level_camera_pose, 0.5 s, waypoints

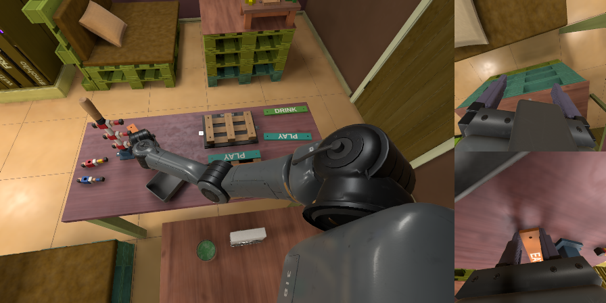R -349 811 448, -21 94 26, -78 0 -63, 37. L -506 718 -155, 0 100 0, 33 0 94, 94. Base. Head -71 60. Camera 829, 0 87 49, 100 0 0
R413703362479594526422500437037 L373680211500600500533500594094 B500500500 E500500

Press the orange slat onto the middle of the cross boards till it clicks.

R418697363478594525425500434014 L374680211
